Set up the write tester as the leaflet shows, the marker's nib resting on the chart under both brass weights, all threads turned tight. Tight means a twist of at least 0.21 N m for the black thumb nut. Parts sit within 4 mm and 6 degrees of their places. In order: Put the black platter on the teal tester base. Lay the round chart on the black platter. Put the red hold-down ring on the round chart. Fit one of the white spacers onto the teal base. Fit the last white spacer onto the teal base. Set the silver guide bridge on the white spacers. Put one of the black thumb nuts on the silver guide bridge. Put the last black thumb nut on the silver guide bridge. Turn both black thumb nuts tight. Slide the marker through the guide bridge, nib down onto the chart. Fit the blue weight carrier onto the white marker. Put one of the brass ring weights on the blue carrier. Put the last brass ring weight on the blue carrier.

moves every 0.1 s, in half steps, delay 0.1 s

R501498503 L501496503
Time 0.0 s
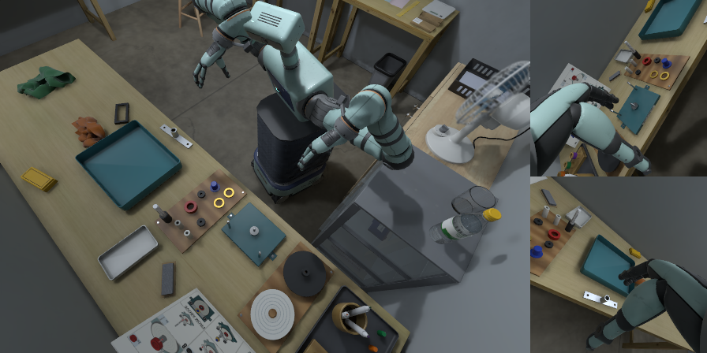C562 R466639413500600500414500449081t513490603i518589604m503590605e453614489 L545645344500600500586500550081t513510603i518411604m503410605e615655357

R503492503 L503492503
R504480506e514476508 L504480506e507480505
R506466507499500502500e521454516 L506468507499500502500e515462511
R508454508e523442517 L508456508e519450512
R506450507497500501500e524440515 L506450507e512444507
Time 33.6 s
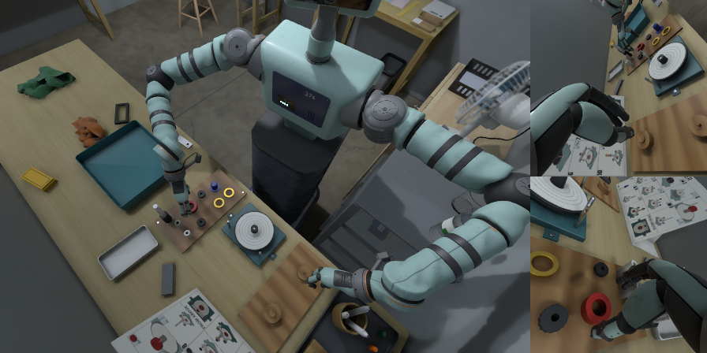C562 R445700329500600500518500402067t513499605i518579606m503579605e419646421 L546665262483598489596514477009t513472605i518450606m503450605e631604300

L510506482514484502500
L504504495506492501500
hold
hold
L501498503
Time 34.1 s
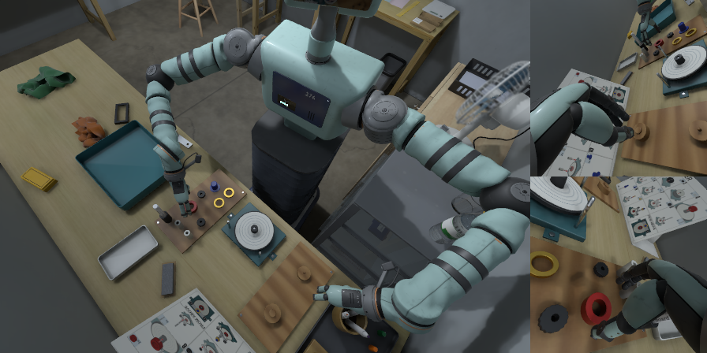C562 R445700328500600500518500402067t513499605i518579606m503579605e419646421 L548666257482598502598518493009t513472605i518450606m503450605e630606299

hold
hold
L499496502
R501496503
R500494504
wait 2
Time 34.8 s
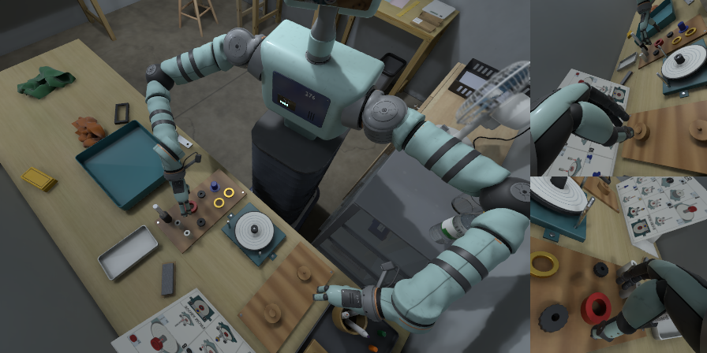C562 R444699329500600500518500402067t513499605i518579606m503579605e419646421 L548666257483598501598518493009t513472605i518450606m503450605e630606299

hold
R502506501t500505500i500495500m500494500
R502516501t500511500i500490500m500489500
R501530503t500511500i500489500m500488500
R500540504t500511500i500489500m500488500
R501534503t500509500i500496500m500495500
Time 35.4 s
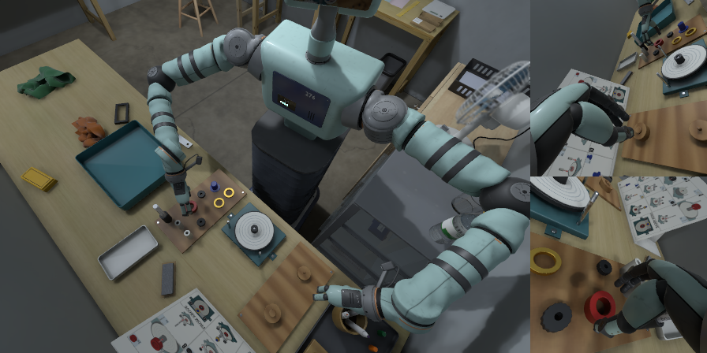C562 R445704329500600500518500402050t513508605i518570606m503570605e420648421 L548666257483598501598518493009t513472605i518450606m503450605e630606299

R501522503t500503500i500495500m500495500
R501510503499502502500t500501500i500498500m500499500
Rt500507499i500494499m500497499
R499498502t500513498i500492499m500496499
Rt501515498i500492499m500495499
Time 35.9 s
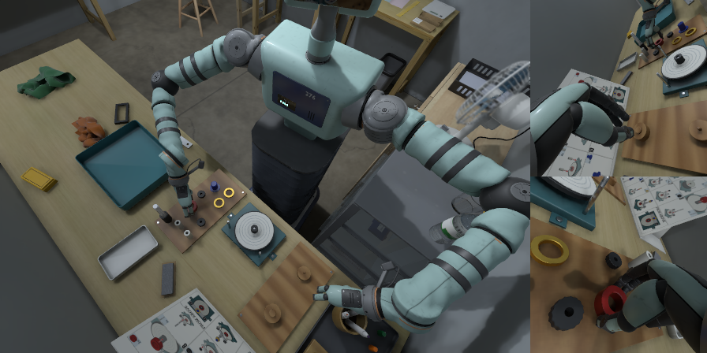C562 R445709329500600500517500401039t513512605i518564605m503565605e421652421 L548666257482598501598518493009t513472605i518450606m503450605e630606299

R499496502t501516497i500490498m500493499
R501492503500498500500i499489498
R501484503
R504470502
R512448497498496499500
R525432493500492500500
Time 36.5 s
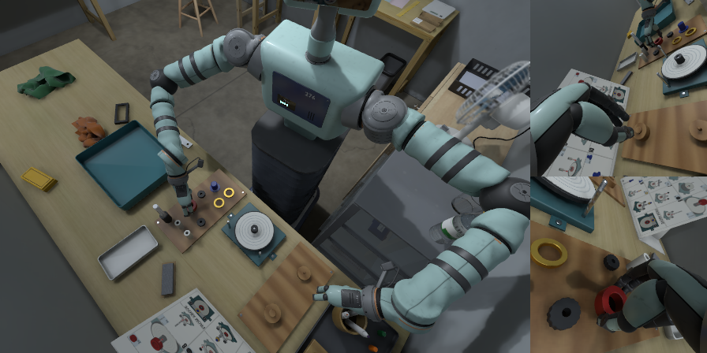C562 R445707329500600500518500402038t513513604i517564605m503564605e420650421 L548666257483598501598518493009t513472605i518450606m503450605e630606299

R546428485500490500500
R566430478500488500500
R579440473501486498500
R584452471500486500500
R589466471500484500500
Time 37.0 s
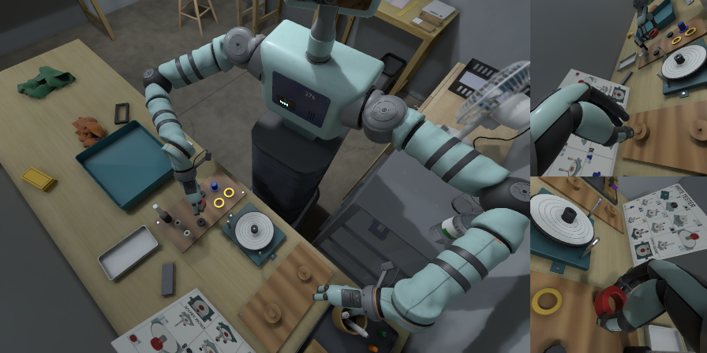C562 R459689324500600500528500404038t513513604i517563605m503564605e419644412 L548666257483598501598517493009t513472605i518450606m503450605e630606299

R593474471498484499500
R594484469498484499500
R594492469500486500500
R594504469501486498500
R591514472499486497500
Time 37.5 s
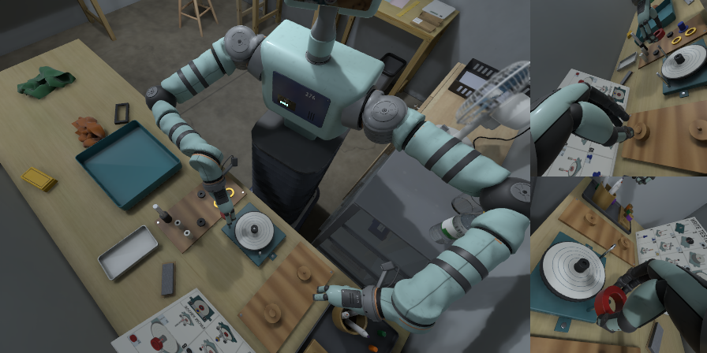C562 R484684314499600500541501409038t513513604i517563605m503564605e427644392 L548666256483598501598517493009t513472605i518450606m503450605e630606299

R576528476498488499500
R560538482498492499500t499516497i500490498m501493498
R534534491498496499500
R513526499498498499500
R501512503
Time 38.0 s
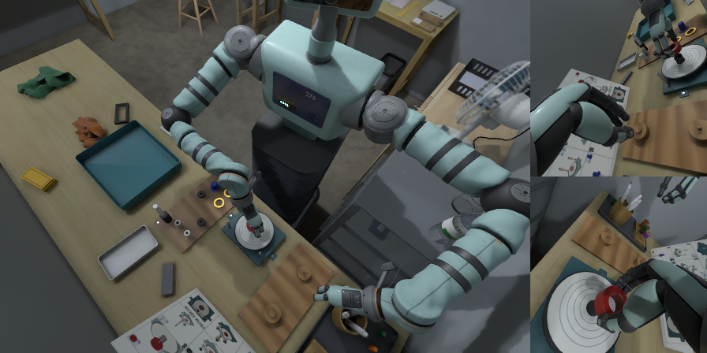C562 R503692308500600500550500413038t512513604i518563605m503564605e439651380 L548666256482598501598518493009t513472605i518450606m503450605e630606299

hold
R499498502500500500500
hold
Rt502516497
R503502503497500503500
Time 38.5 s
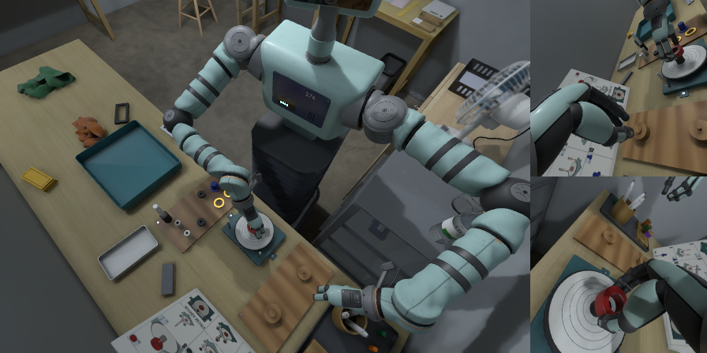C562 R504695308500600500550500413038t512512604i518563605m504564605e440652380 L548666256482598501598518493009t513472605i518450606m503450605e630606299

R505510504496500505500
R503520503
R501526503499500502500
R501524503
R500518504
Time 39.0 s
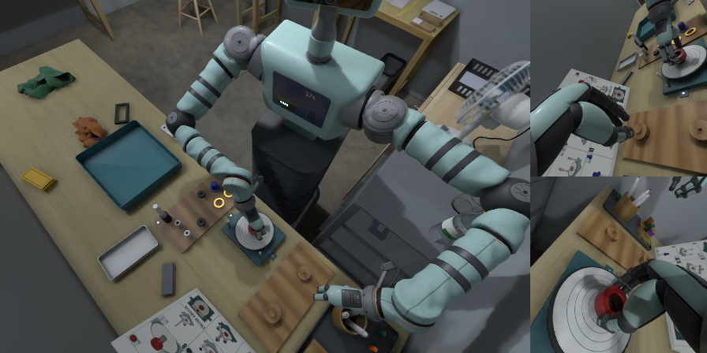C562 R504699308498600498550500413038t513512604i518563605m504564605e441655381 L548666257482598501598518493009t513472605i518450606m503450605e630606299

R500508504
R501500503
hold
hold
Rt501508499i500496499m500497499
R501498503500502500500t501500500i500500501m500499500
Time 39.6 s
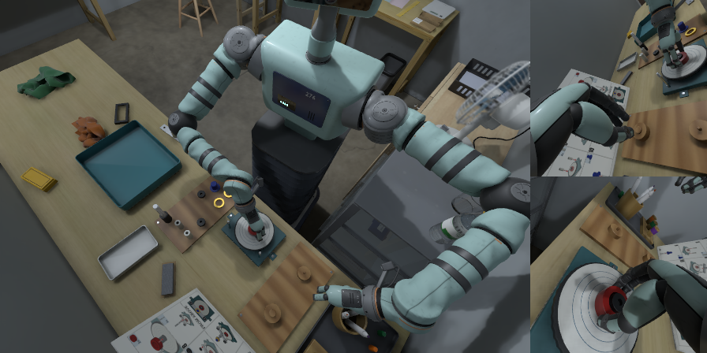C562 R504702308498600498550500414038t512512604i518563605m504564605e442657381 L548666257482598501598518493009t513472605i518450606m503450605e630606299

Rt500499500i500501500m500501500
R498498504500498500500t500499500i500502500m500502500
R498496504t500499500i500502500m500503500
R499492502t500498500i500503500m500503500
R499484502t500492500i500509500m500509500
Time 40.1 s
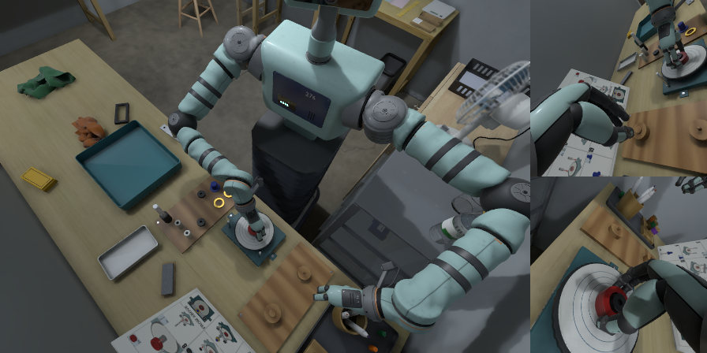C562 R504702308497600498550500414043t512510604i518565605m503566605e442657381 L548666257482598501598518493009t513472605i518450606m503450605e630606299

R498472504t500493500
R490452502500502500500t500496500
R478438499500506500500e484474497
R451442496500510500500e472472510
R425452496500514500500i500501500
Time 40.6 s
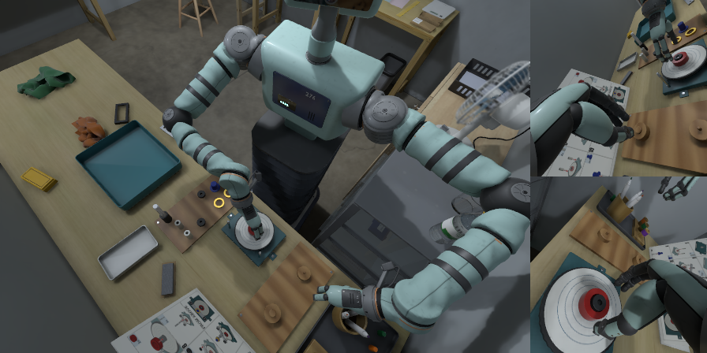C562 R501691307497600498548500412058t512504604i518574605m503575605e439652381 L548666256482598501598518493009t513472605i518450606m503450605e630606299

R407466494501516498500
R398478493501518498500
R397488492501520498500
R397496492501520498500
R397504492500518500500
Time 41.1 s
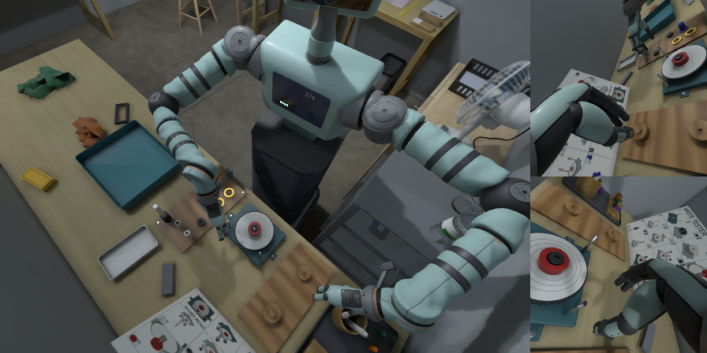C562 R474685305499600500532500405058t512504604i518574605m503575605e429645389 L548666257482598501598518493009t513472605i518450606m503450605e630606299

R399510491500516500500
R409518493500516500500
R421524496500512500500
R449522497500508500500
R474520500
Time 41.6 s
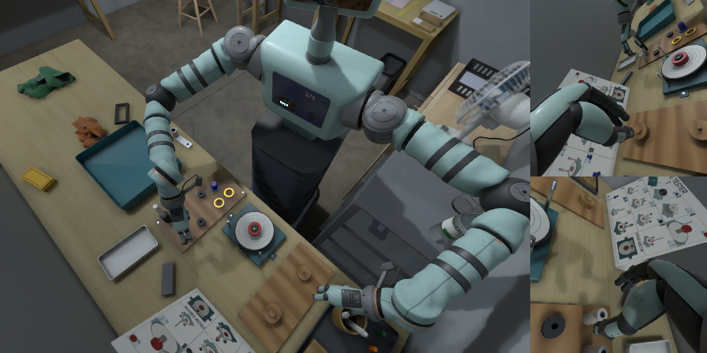C562 R450690302500600500519500402058t512504604i518574605m503575605e425645396 L548666257482598501598518493009t513472605i518450606m503450605e630606299

R490510502499502502500
hold
hold
R501498503
R501500503t500504500i500497500m500497500
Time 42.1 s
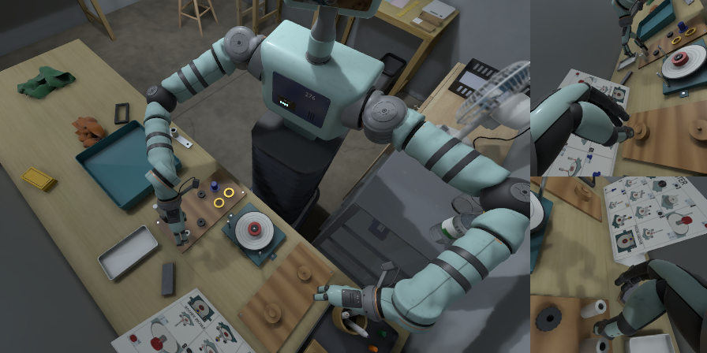C562 R448692302500600500518500402058t512504604i518574605m503575605e425646396 L548666257482598501598518493009t513472605i518450606m503450605e630606299

R501506503t500509500i500492500m500492500
R501514503t500513500i500488500m500488500
R501528503t500512500i500488500m500488500
R499540502t500511500i500488500m500488500
R499534502t500510500i500488500m500488500
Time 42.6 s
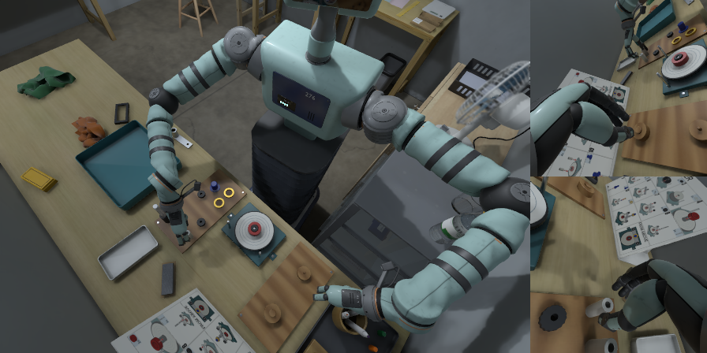C562 R448698302500600500518500402033t512516604i518562605m503562605e426648396 L548666257482598501598518493009t513472605i518450606m503450605e630606299

R500522504t500509500i500489500m500489500
Rt500509500i500494500m500495500
R499500502500502500500t500503500i500496500m500496500
Rt501501499i499497499m500499499
Rt501506497i499493497m500497498
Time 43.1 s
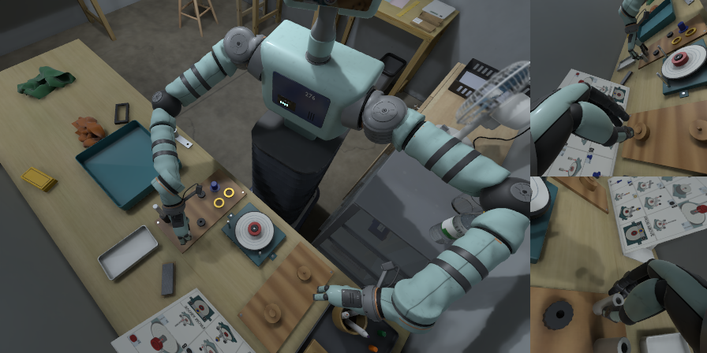C562 R448702302500600500517500401015t512524605i518552606m503552606e428651396 L548666257482598501598518493009t513472605i518450606m503450605e630606299

Rt502512496i499491497m500496498
Rt501511497i500493498m500497499
Rt501508498i500495499
hold
hold
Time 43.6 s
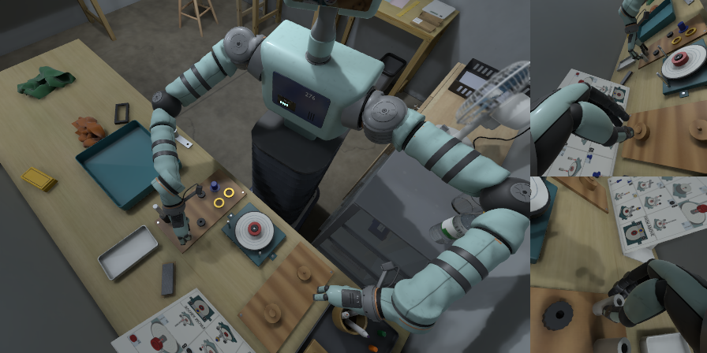C562 R448703302500600500517500401013t513525604i518550605m503551605e428651396 L548666256482598501598518493009t513472605i518450606m503450605e630606299

hold
R500496504
R500492504498498499500
R499484502
R501474503
R508460501
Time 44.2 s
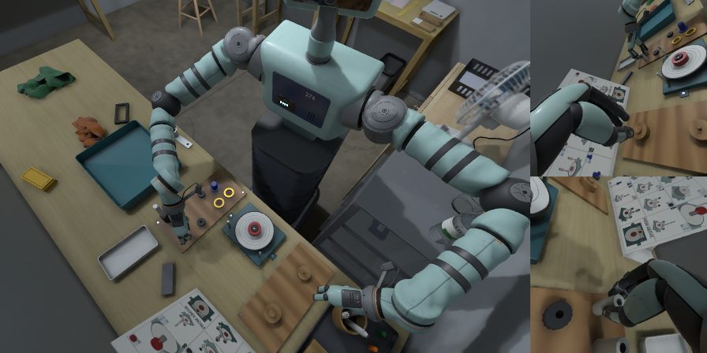C562 R448701302500600500518500402013t513525604i518550605m503551605e427651397 L548666256482598501598518493009t513472605i518450606m503450605e630606299

R518450499500498500500
R538450493500494500500
R560454487500490500500
R578458481500486500500
R588462479500484500500
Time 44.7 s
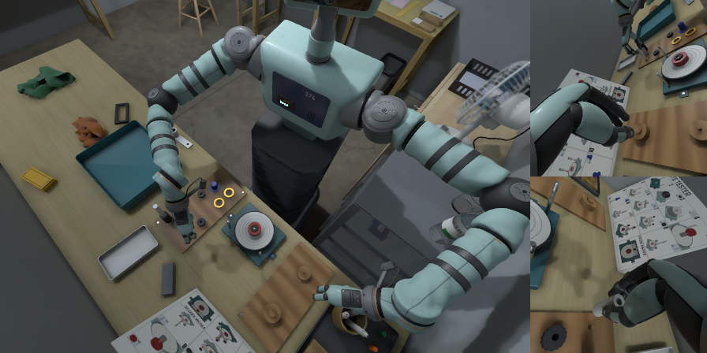C562 R456690300500600500522500402013t513525604i518550605m503551605e427646393 L548666257483598501598518493009t513472605i518450606m503450605e630606299

R590464478501484498500
R590466478501484498500
R592470479500482500500
R594474480500482500500
R595478478498484499500
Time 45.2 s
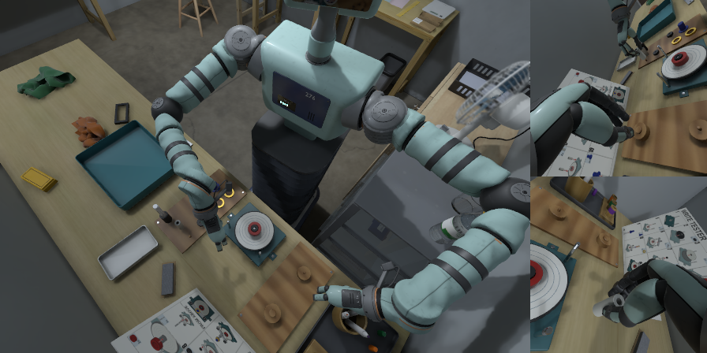C562 R481681293500600500537501407013t513525604i518550605m503551605e435642378 L548666256483598501598518493009t513472605i518450606m503450605e630606299

R592482479498486499500t500507498
R584488482500488500500
R574496484500490500500
R550506491498492499500
R525510498
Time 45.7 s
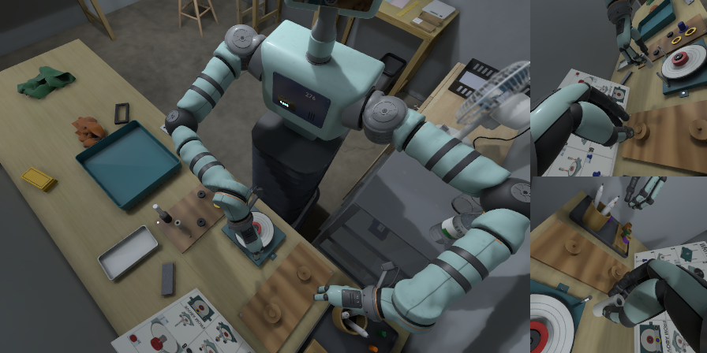C562 R505678287499600501549501413013t512525604i518549605m503551605e449640366 L548666256482598501598518493009t513472605i518450606m503450605e630606299

R508506501
R501500503
hold
hold
R503504503496500498500
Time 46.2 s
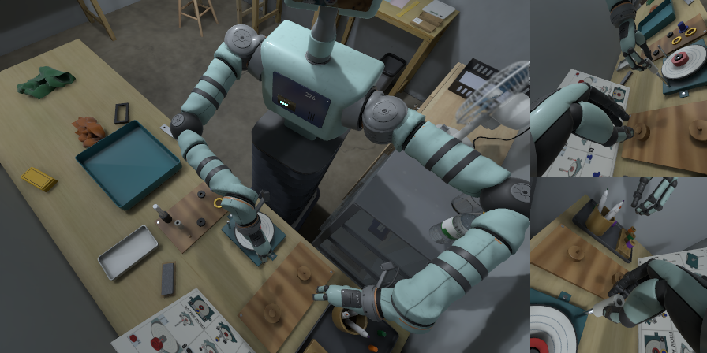C562 R508680286500600500550500414013t512525604i518549605m503551605e452641364 L548666257483598501598518493009t513472605i518450606m503450605e630606299

R505512504494500498500
R502522505
R500534504
R500544504
R500548504
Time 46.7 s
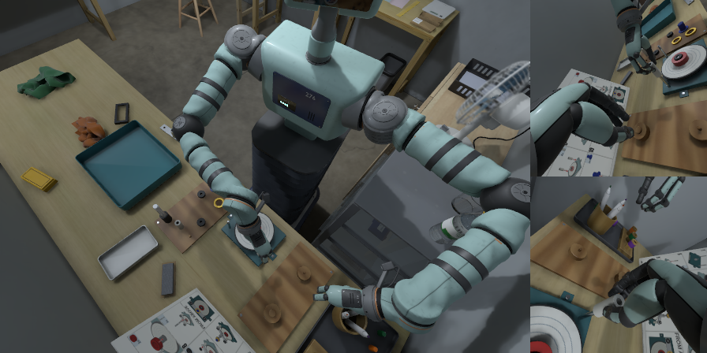C562 R509686286501600498550498414013t512525604i518549605m503551605e452645366 L548666257482598501598518493009t513472605i518450606m503450605e630606299

R499552502
R501548503
R500536504t501509498i499494498m500496499
R500522504
R501508503
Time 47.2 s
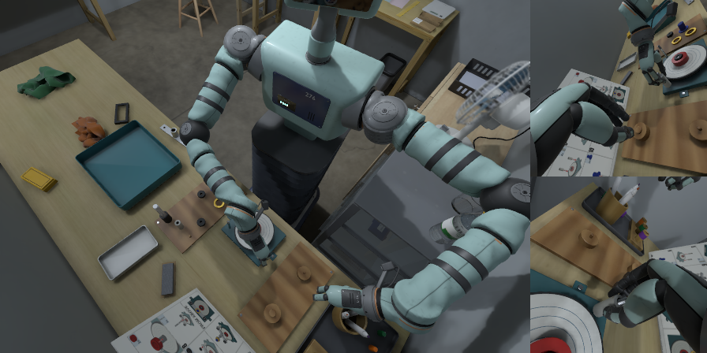C562 R509699286501600498550498414012t511525604i518549605m503551605e455652368 L548666256482598501598518493009t513472605i518450606m503450605e630606299

hold
hold
Rt502507499i500496499m501497499
R499498502500502500500t501502500i500499500m500499500
Rt500499500i500501500m500501500
R500498504500498500500t500499500i500501500
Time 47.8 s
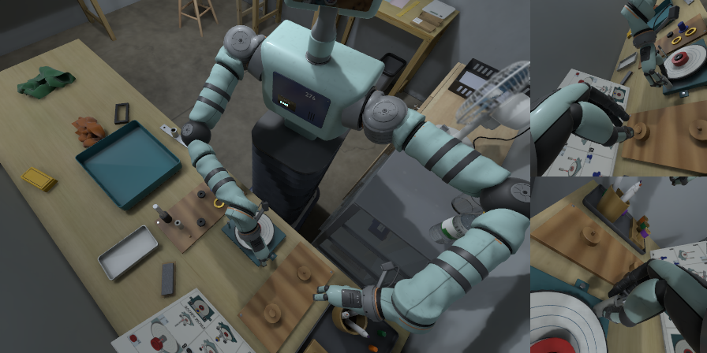C562 R509701286501600498549498413013t512524605i517549605m503551605e455653368 L548666257482598501598518493009t513472605i518450606m503450605e630606299

R500496504t500498500i500502500m500502500
R498492504t500498500i500503500m500503500
R499482502t500495500i500508500m500507500
R498470504t501490500i500514500m500512500
R493452506498504499500m500511500
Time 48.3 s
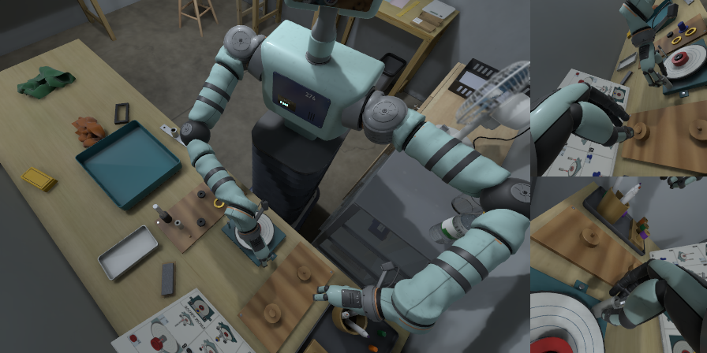C562 R509698286501600498550498414023t511520605i517555605m503556605e455652368 L548666256482598501598518493009t513472605i518450606m503450605e630606299

R483440508500508500500t501494500i500508500
R458440517500516500500
R435446524500522500500
R417458531503526499500i500501500
R407468534503530499500
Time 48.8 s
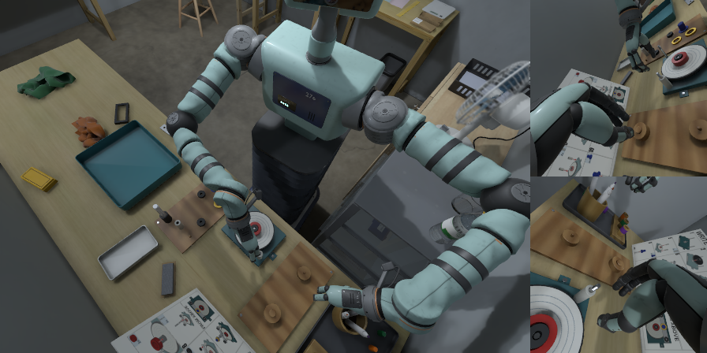C562 R498684290501600497538497408040t512513605i518565605m503566606e446646371 L548666256482598501598518493009t513472605i518450606m503450605e630606299

R404478535502534501500
R404484535502536501500
R404490535502536501500
R404496535502536501500
R404500535502536501500
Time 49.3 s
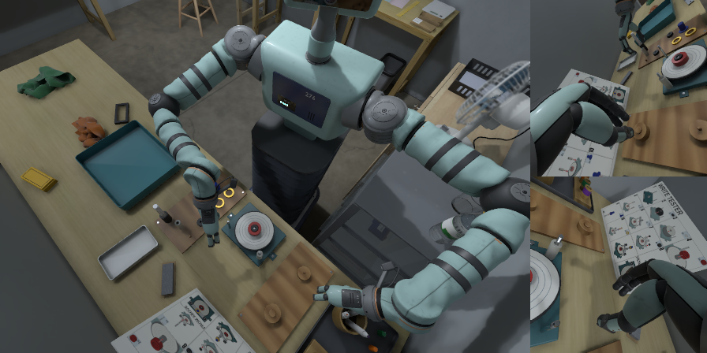C562 R472680299500600499506499400041t512512605i518566605m503566606e431642384 L548666257482598501598518493009t513472605i518450606m503450605e630606299

R404506535502534501500
R403512537500532500500
R406522536500530500500
R419534530502526501500
R438540523502522501500
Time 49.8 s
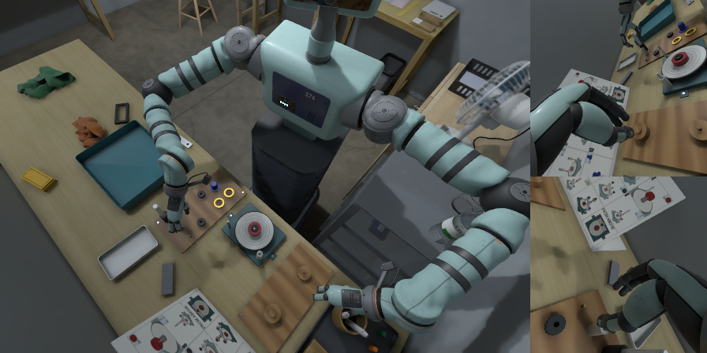C562 R446685308500600499475499403041t512512605i518566605m503566606e423642399 L548666257482598501598518493009t513472605i518450606m503450605e630606299

R461536514502514501500
R483526508500508500500
R496512505
hold
hold
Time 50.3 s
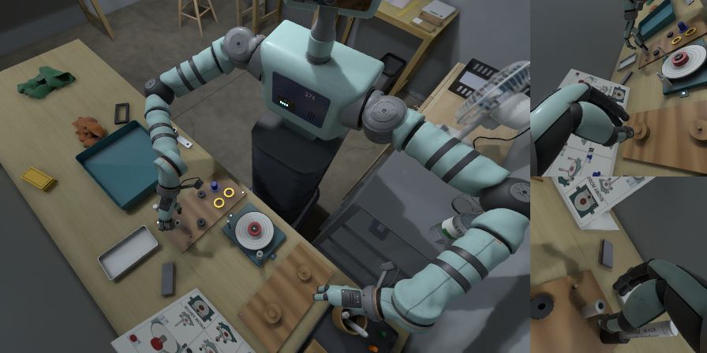C562 R439692311501600500466500406041t512512605i518566605m503566606e422646404 L548666256482598501598518493009t513472605i518450606m503450605e630606299

R502506501t500503500i500497500m500497500
R502516501t500509500i500491500m500491500
R501530503t500512500i500488500m500487500
R501538503t500512500i500487500m500487500
R499534502t500510500i500494500m500494500
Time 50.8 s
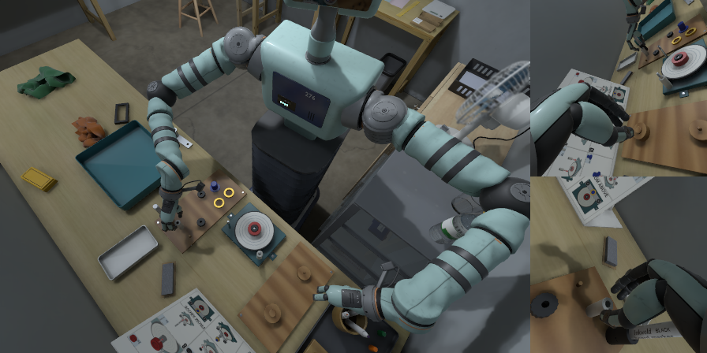C562 R439698311500600500466500406022t512521605i518556606m503556606e423648404 L548666256482598501598518493009t513472605i518450606m503450605e630606299

R499522502t500504500i500495500m500496500
R500510504t500501499i500497499m501498499
R500502504499502502500t501506498i500493498m501496498
Rt501511496i500491497m501495498
R499498502500498500500t502513496i499491497m500495498
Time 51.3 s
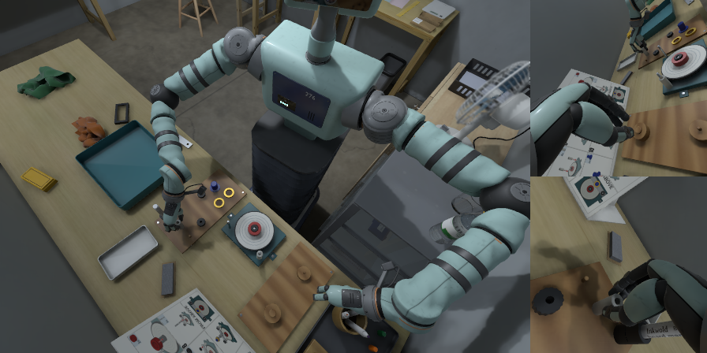C562 R439702310500600500465500406013t513525604i518551605m504551605e424651404 L548666257482598501598518493009t513472605i518450606m503450605e630606299

hold
R501494503
R501484503
R501472503
R507458503500496500500
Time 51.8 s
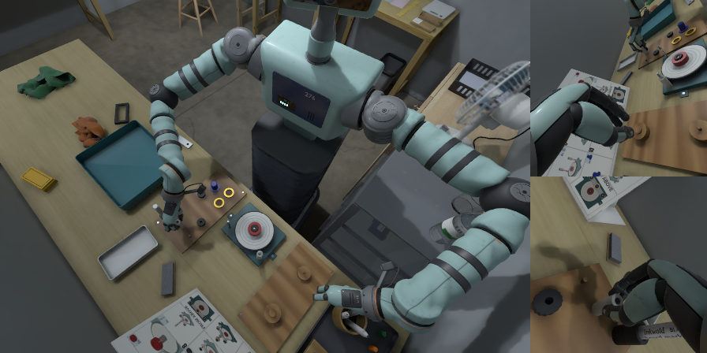C562 R439700310500600500466500406012t513526604i517550605m503551605e424650404 L548666256483598501598518493009t513472605i518450606m503450605e630606299

R518446503500490500500
R538442503500480500500
R558446501500472500500
R567454501501468498500
R569460502501466498500
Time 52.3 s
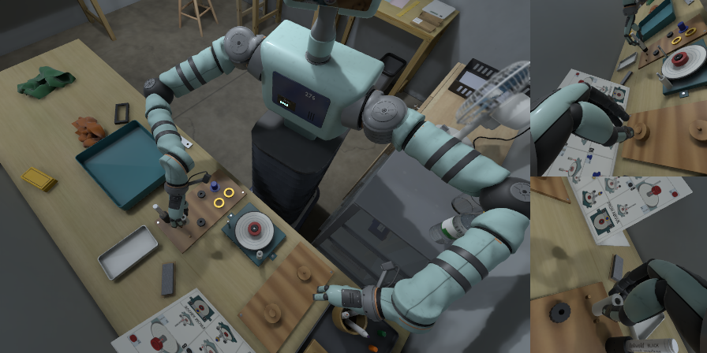C562 R449687311499600500483500401012t513526604i517550605m503550605e422644402 L548666257482598501598518493009t513472605i518450606m503450605e630606299

R568466503500464500500
R568470503500464500500
R571472502501466498500
R574476501501466498500t500512496
R575484502500468500500
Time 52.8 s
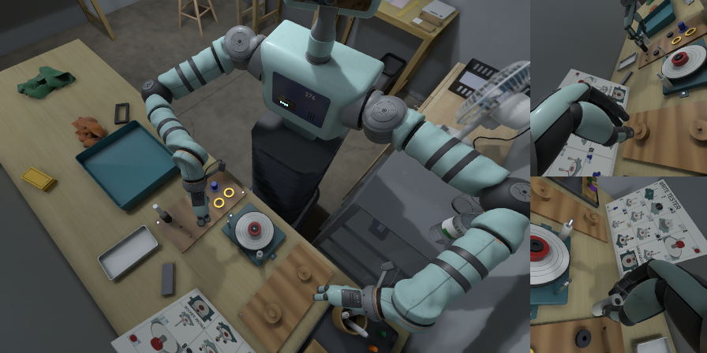C562 R468679310500600500516500401012t513526604i517550605m503550605e424641396 L548666257483598501598518493009t513472605i518450606m503450605e630606299

R571492502498472499500
R549502504499482497500
R524510504501490498500
R509508504
hold
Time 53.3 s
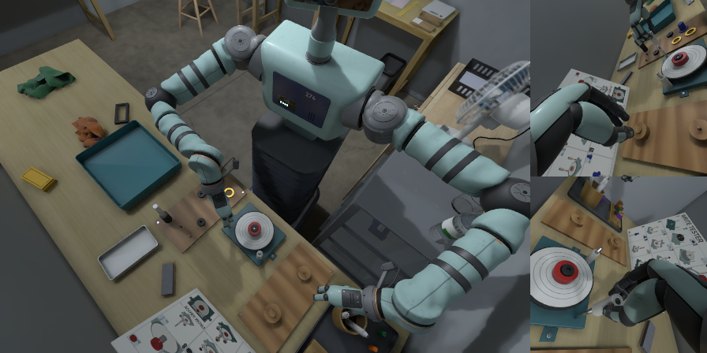C562 R482680310500600500535500406012t513526604i517550605m503551605e427642390 L548666256482598501598518493009t513472605i518450606m503450605e630606299

R499498502
hold
hold
R500504504496500498500
R500514504
R500524504497500497500
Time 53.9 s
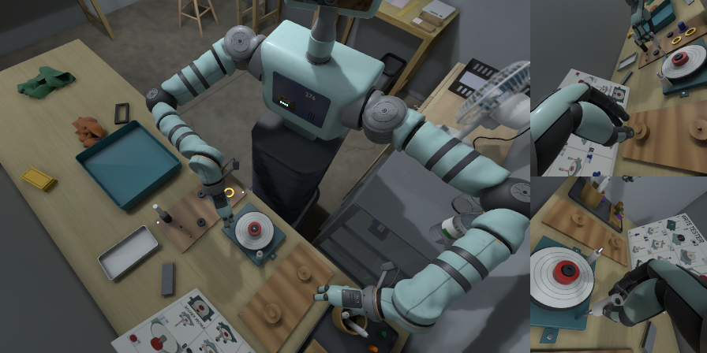C562 R482681310501600499534499406012t513526604i517550605m503551605e427643390 L548666256482598501598518493009t513472605i518450606m503450605e630606299

R499534502
R499544502500500500500
R501548503
R501550503
R500548504
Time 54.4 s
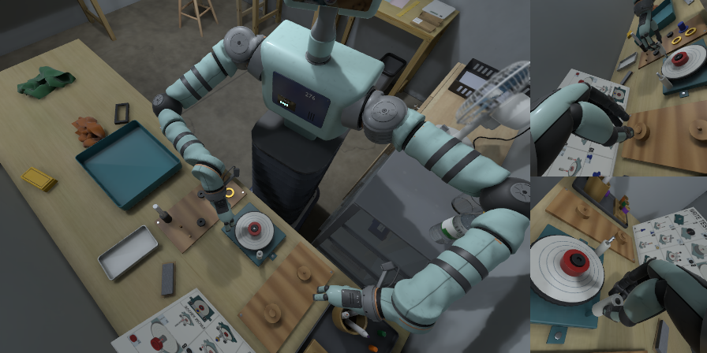C562 R482693310502600499534498406012t512526604i517550605m503551605e429650392 L548666256482598501598518493009t513472605i518450606m503450605e630606299

R500536504
R501522503
R499508502
hold
hold
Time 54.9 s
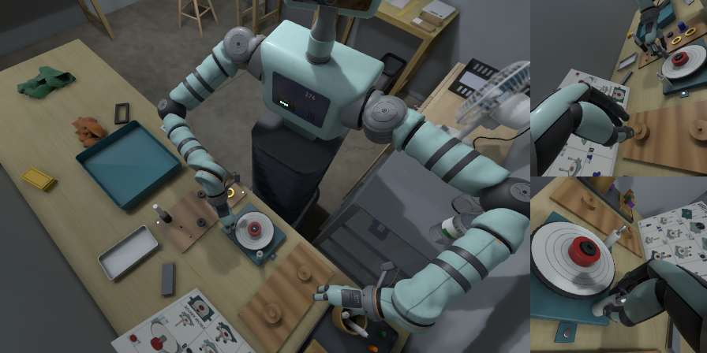C562 R482700310501600499535498406012t512526604i517550605m503551605e431655394 L548666257482598501598518493009t513472605i518450606m503450605e630606299

Rt501506498i500496498m500498499
R501498503500502500500t501500500i500499500m500499500
Rt500499500i500501500m500501500
R500498504500498500500t500499500i500502500m500502500
R498496504t500498500i500503500m500503500
R499494502t500498500i500503500m500503500
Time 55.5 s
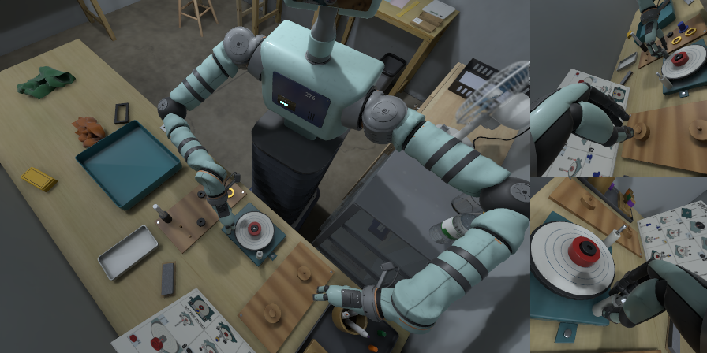C562 R482700311501600499534498406015t512524604i518552605m503552605e431655394 L548666256482598501598518493009t513472605i518450606m503450605e630606299

R499484502t500492500i500511500m500511500
R498470504t500487500i500514500m500514500
R496450509500504500500t501488500i500513500m501513500
R490434518500506500500i500508500
R471436537500510500500
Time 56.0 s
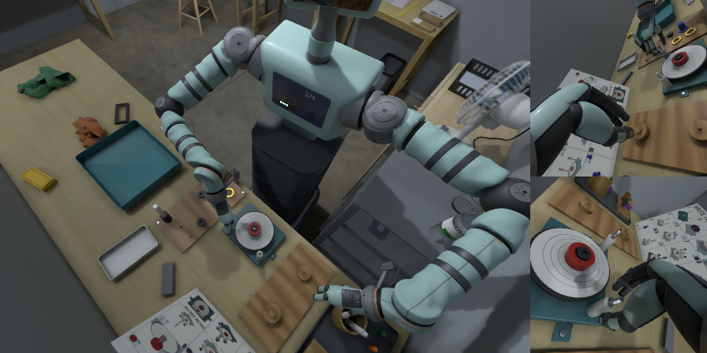C562 R482694311501600499533498406040t512513604i518566605m503566605e430652393 L548666256482598501598518493009t513472605i518450606m503450605e630606299

R452446555500512500500
R435460565500514500500
R425472568500518500500
R419482565502520501500
R414490563503520499500
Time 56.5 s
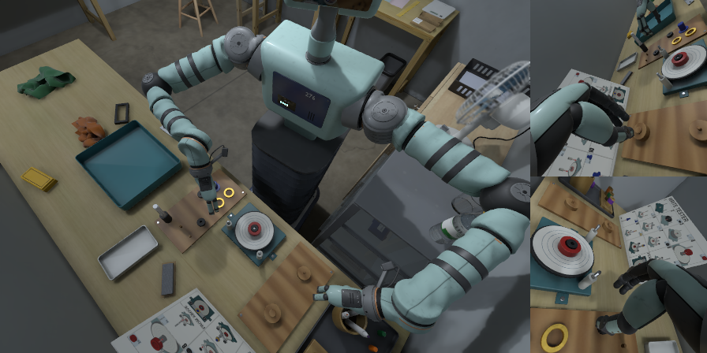C562 R468681325501600498521498402047t513510604i518569605m504569605e419642409 L548666257482598501598518493009t513472605i518450606m503450605e630606299

R414496563503522499500
R417498566502522501500
R421500571502522501500
R427502577500524500500
R437506584500524500500
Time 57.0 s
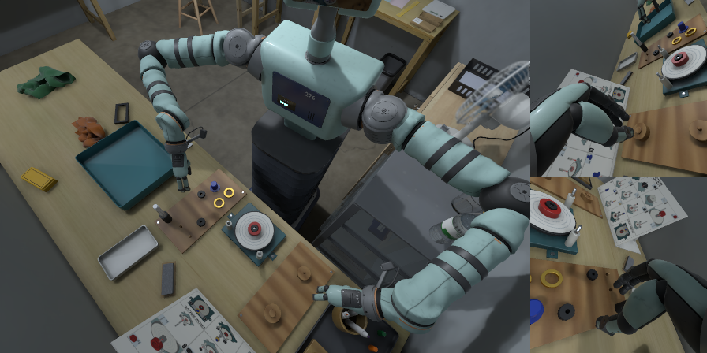C562 R445680342501600499501499400047t513510604i518569605m504569605e415632435 L548666257482598501598518493009t513472605i518450606m503450605e630606299

R446508590502524501500
R455510594502524501500
R462510597502524501500
R467512601502522501500
R472512601502522501500
